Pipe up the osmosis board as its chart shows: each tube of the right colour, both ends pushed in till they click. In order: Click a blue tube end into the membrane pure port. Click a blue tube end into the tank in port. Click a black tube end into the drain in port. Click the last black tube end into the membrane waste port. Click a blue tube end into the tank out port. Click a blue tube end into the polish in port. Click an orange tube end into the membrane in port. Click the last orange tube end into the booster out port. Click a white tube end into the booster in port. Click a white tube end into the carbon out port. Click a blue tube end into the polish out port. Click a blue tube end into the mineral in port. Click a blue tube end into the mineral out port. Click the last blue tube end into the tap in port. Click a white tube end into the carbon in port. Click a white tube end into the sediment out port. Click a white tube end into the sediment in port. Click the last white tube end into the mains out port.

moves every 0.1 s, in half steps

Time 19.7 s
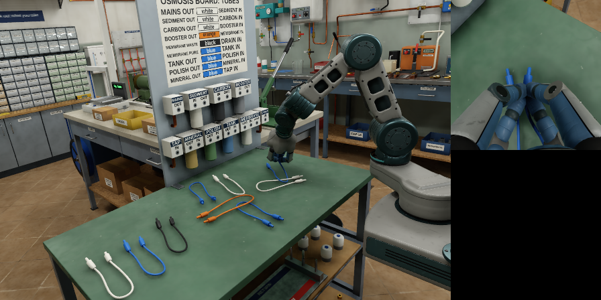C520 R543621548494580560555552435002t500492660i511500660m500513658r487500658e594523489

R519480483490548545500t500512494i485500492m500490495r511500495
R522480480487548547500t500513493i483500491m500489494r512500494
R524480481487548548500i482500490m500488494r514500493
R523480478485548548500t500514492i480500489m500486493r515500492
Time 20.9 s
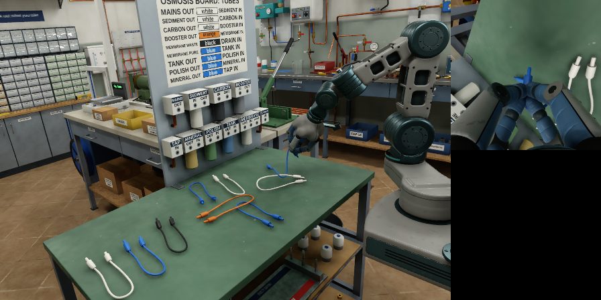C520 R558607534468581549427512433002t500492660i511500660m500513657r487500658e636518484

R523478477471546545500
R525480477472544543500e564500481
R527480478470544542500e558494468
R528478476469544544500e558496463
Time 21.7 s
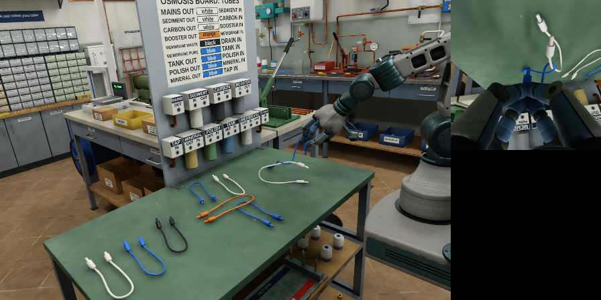C520 R568598524448574542418442501001t500492660i511500660m500513657r487500658e661518472

R525480479462542540500e543502456
R525480479460540539500r510500495e540502455
R525478479460540539500i485500492m500491496r511500495e538502454
R522482480459540538500t500512494i483500491m500490495r512500494e529502449
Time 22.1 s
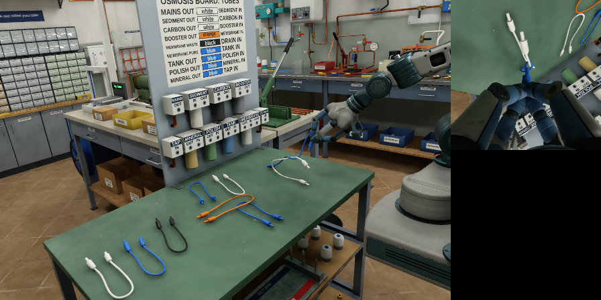C520 R573594519439569539444428541001t500492660i511500660m500513657r487500658e670519463

R522482480457540536500i484500491e525502447
R523480478457540536500t500511495i485500493m500492496r510500495e526504452
R524480481457538536500i486500493e520502450
R521482482455538535500e511500446
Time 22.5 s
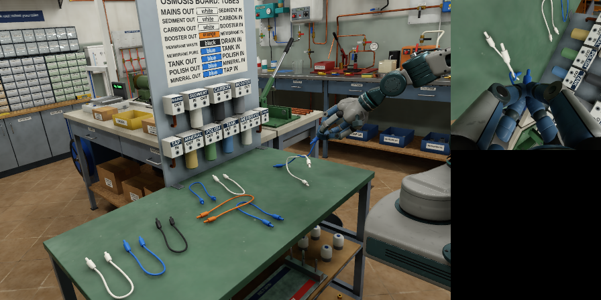C520 R577590515433564537480436574001t500492660i511500660m500513657r487500658e675520453

R522480480455538535500t500511494e508500448
R520480480454538534500e513504453
R521482484454536534500e514506460
R519482483452536534500e511508464
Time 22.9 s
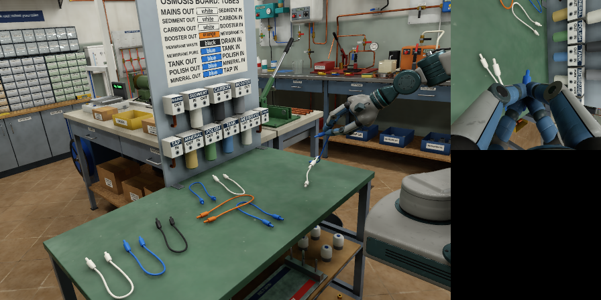C520 R582585511428558536517464592001t500492660i511500660m500512657r487500658e678520443

R518482485454534532500e516510467
R512490491472522520500i485500492r511500495e512508483
R503496499489508507500t500512494m500491496
Rt500511494m500492496r510500495
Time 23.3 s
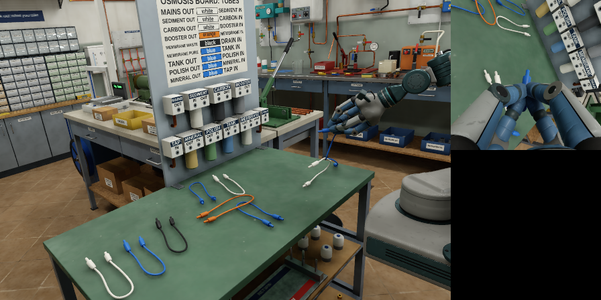C520 R584583509425555536536488592001t500492660i511500660m500512657r487500658e680522438

hold
Rm500491496r511500494
Rt500512494i483500491m500490495r512500494
Rt500513493i482500490m500489494r514500493
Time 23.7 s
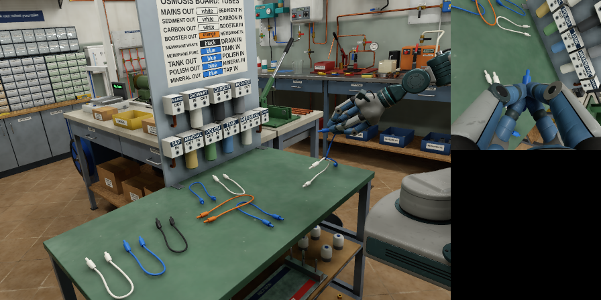C520 R584583509425555536536488593001t500492660i511500660m500512657r487500658e680522438

Rt500514492i481500489m500488493r515500492
Rt500513493i483500490m500489494r513500493
Rt500511495i486500493m500492497r510500495
hold
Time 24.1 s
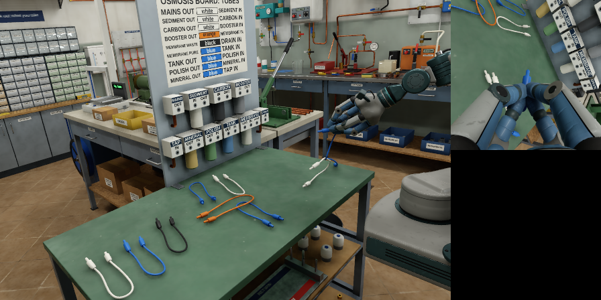C520 R584583509425555536536488593001t500492660i511500660m500512657r487500658e680522438

Rm500492496
Rt500511494i485500492r511500494
Rt500512494i483500492m500490495r512500494
Rt500513493i482500490m500489494r514500493
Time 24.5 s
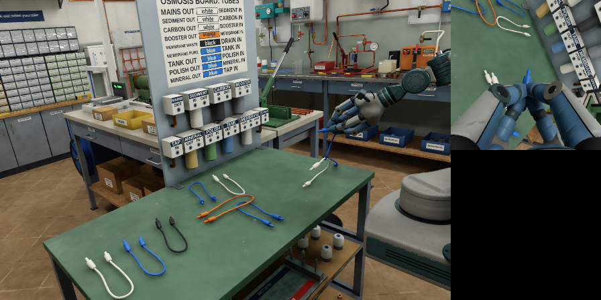C520 R584583509425555536536488593001t500492660i511500660m500512657r487500658e680522438

Rt500511494i485500492m500492496r511500495
hold
hold
hold
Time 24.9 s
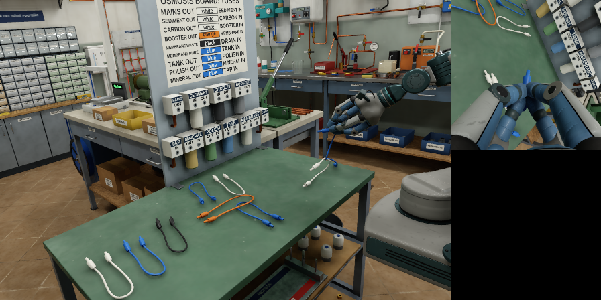C520 R584583509425555536536488593001t500492660i511500660m500512657r487500659e680522438

Rt500512494i484500492m500490495r512500494
Rt500513493i482500491m500489494r513500493
Ri483500491m500490495
Rt500511494i485500492m500492496r511500495
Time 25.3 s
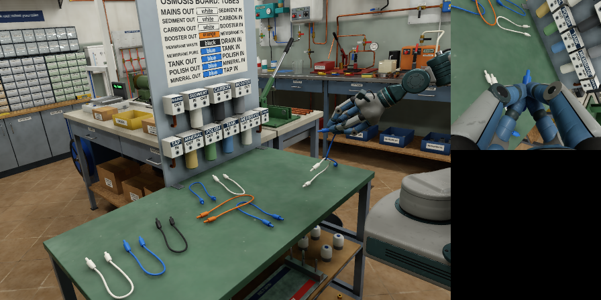C520 R584583509425555536536488593001t500492660i511500660m500512657r487500659e680522438

hold
hold
Rt500512494i484500492m500491495r512500494
Rt500513493i483500490m500489494r513500493
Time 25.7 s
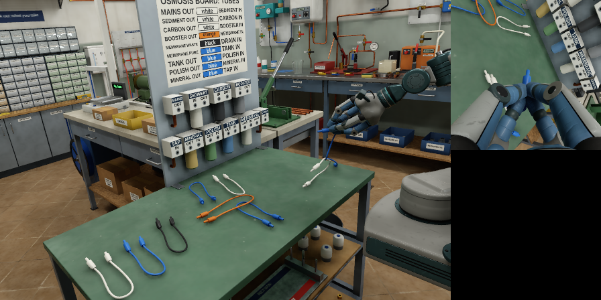C520 R584583509425555536536488593001t500492660i511500660m500512658r487500659e680522438

Rt500514493i481500490m500488494r514500492
Rt500511494i485500492m500492496r511500495
hold
hold
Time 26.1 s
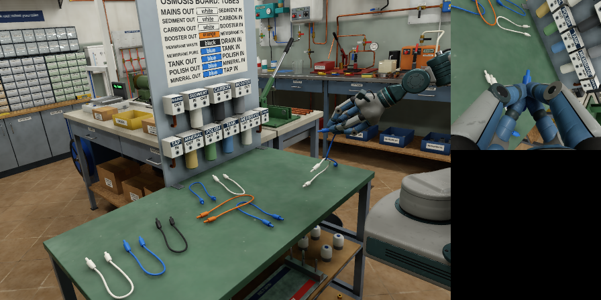C520 R584583509425555536536488593001t500492660i511500660m500512658r487500659e680522438

Rt500512494i484500492m500491495r511500494
Ri483500491m500490494r513500493
Rt500513493i482500490m500489494r514500492
Rt500511494i485500492m500492496r511500495
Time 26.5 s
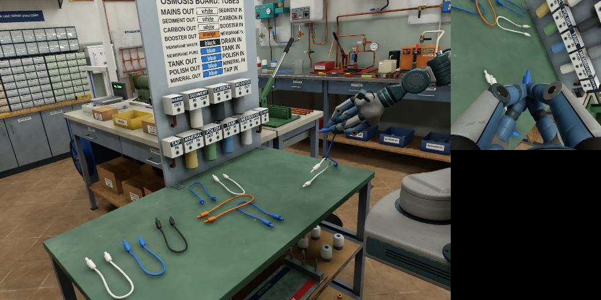C520 R584583509425555536536488593001t500492660i511500660m500512657r487500658e680522438

hold
hold
Rm500491496r511500494
Rt500512494i483500491m500490495r513500494
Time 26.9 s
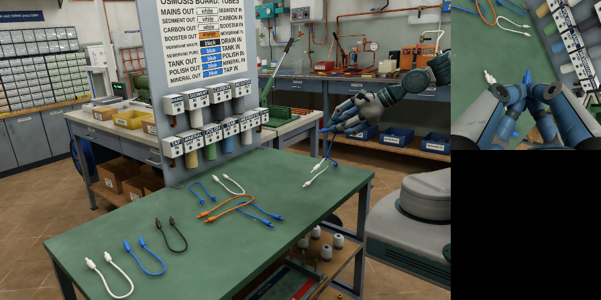C520 R584583509425555536536488593001t500492660i511500660m500512658r487500659e680522438

Rt500513493i482500490m500489494r514500493
Rt500514492i481500489m500488493r515500492
Rt500515492i480500489m500486493r516500491
Rt500513494i483500491m500490495r513500493
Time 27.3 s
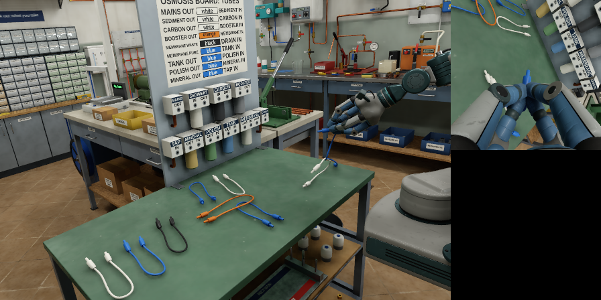C520 R584583509425555536536488593001t500492660i511500660m500512657r487500658e680522438

Rt500513493i482500490m500489494r514500493
Rt500514492i480500489m500487493r515500492
Rt500515491i479500488m500486492r516500491
Rr517500491
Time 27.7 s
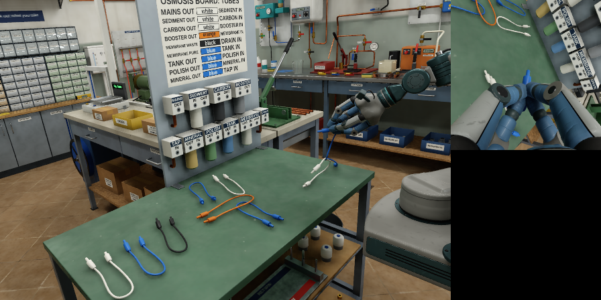C520 R584583509425555536536488593000t500493660i511500660m500512657r487500658e680522438

Rt500515492
hold
hold
hold
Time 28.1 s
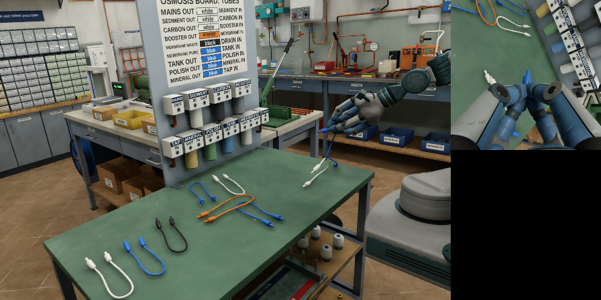C520 R584583509425555536536488593000t500493660i511500660m500512657r488500658e680522438

hold
hold
hold
hold
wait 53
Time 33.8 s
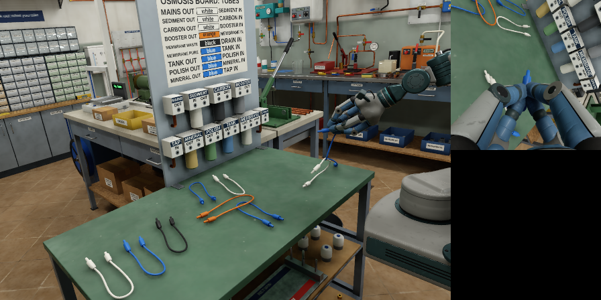C520 R584583509425555536536488593000t500493660i511500660m500512657r488500658e680522438

hold
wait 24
R483520494492496497500
R464538487486494493500e474486548
R454548486483494489500
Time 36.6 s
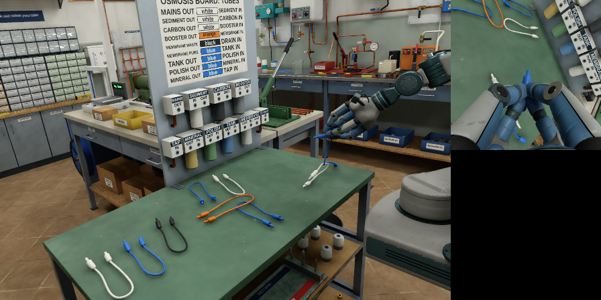C520 R579588507426560530533493594000t500493660i511500660m500512657r488500658e678520443

R454546481483494489500
R454544479481492489500
R454542481481492489500
R452542479481492489500t500513493i481500490m500489494r514500493
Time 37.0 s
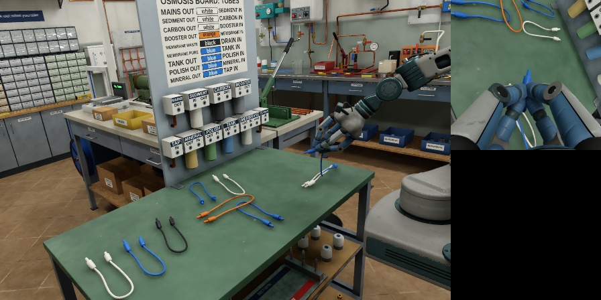C520 R569598503430569517527504596000t500493660i511500660m500512657r488500658e669518456

R451540476481492489500t500511494i485500492m500492496r510500494
R451538478479492488500r510500494
R451536478478492490500
R449536477479490488500i484500492m500491496r512500494
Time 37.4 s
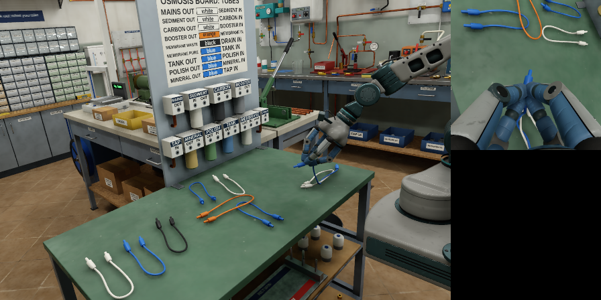C520 R559606497436576502523517596001t500492660i511500660m500512657r487500658e657518468

R446534478477490487500t500512494i483500491m500490495r513500494
R445534482475490487500t500513493i482500490m500489494r514500493
R444534484473490486500t500514492i480500489m500487493r515500492
R443530488473494486500t500513493i482500490m500489494r514500493
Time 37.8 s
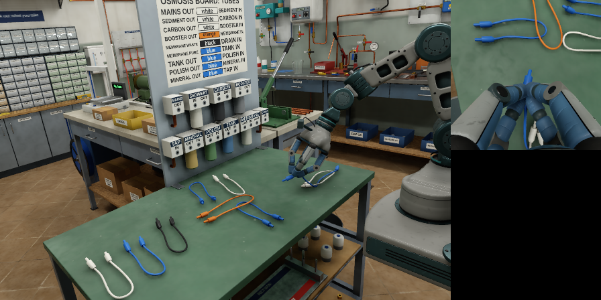C520 R547613493445581483518532593000t500493660i511500660m500512657r487500658e641521481

R441528493474502489500t500511494i485500492m500492496r511500494
R441524500484524496500r511500494
R442518507494550504500e476510485
R449510518501564509500i484500492m500491496r512500494
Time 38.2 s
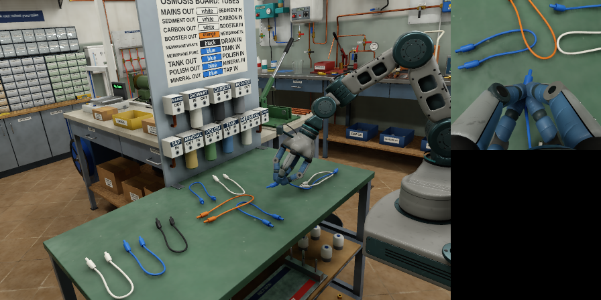C520 R535618494442581487539541582001t500492660i511500660m500512657r487500658e628524486

R456502533502568511500t500512494i483500491m500490495r513500494
R465496549502566511500t500513493i481500490m500489494r514500493
R473492556503562510500t500514492i480500489m500487493r515500492
R481486559501556509500t500515492i479500488m500486492r517500491
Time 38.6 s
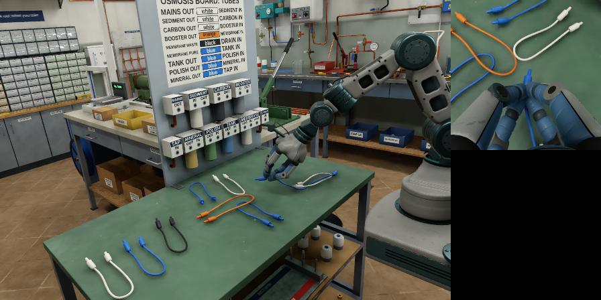C520 R528618504438577515569544557000t500493660i511500660m500512657r487500659e625525482

R484484562502550507500
R491486565502546505500
R494486557502538505500
R498490535502524505500
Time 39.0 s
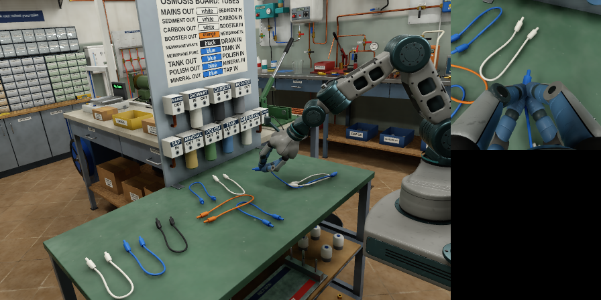C520 R526615517442575533581547535000t500493660i511500660m500512657r487500658e621526481

hold
hold
hold
hold
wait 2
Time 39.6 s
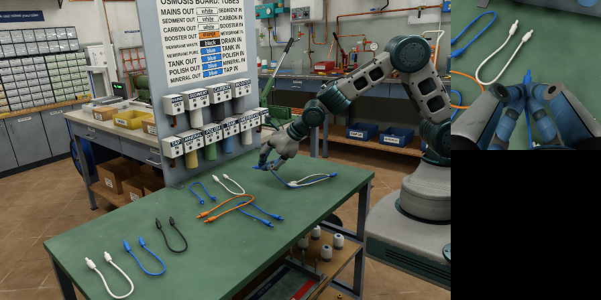C520 R526615518442574535581548534000t500493660i511500660m500512657r487500658e621526481

hold
hold
hold
hold
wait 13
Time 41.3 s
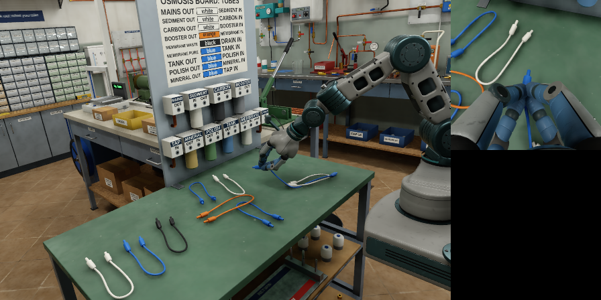C520 R526615518442574535581548534000t500493660i511500660m500512657r487500658e621526481

hold
hold
hold
hold
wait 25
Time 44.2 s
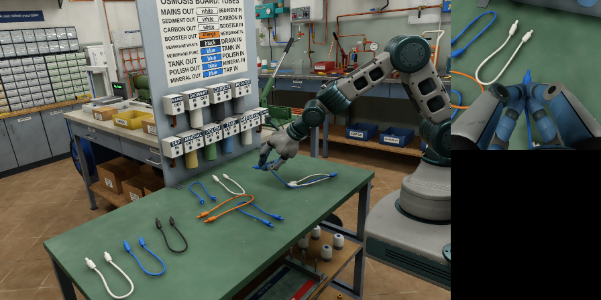C520 R526615518442574535581548534000t500493660i511500660m500512657r487500658e621526481

hold
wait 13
R476504496500494500500
R451506489500488500500
R436506488501486498500
